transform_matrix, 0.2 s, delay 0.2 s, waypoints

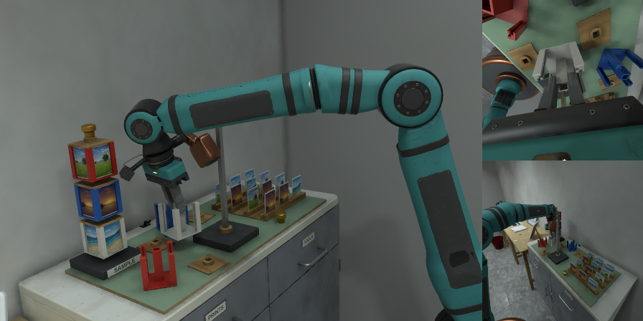R 738 35 135, -14 -22 -97, 84 -54 0, 19. Camera 311 1012 520, 25 -93 -26, -97 -24 -6
matrix: 0.518 0.844 -0.140 0.738 0.816 -0.537 -0.216 0.035 -0.257 -0.003 -0.966 0.135; gripper: 0.019

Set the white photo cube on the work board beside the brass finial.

matrix: 0.518 0.844 -0.140 0.718 0.816 -0.536 -0.215 0.030 -0.257 -0.003 -0.966 0.275; gripper: 0.000
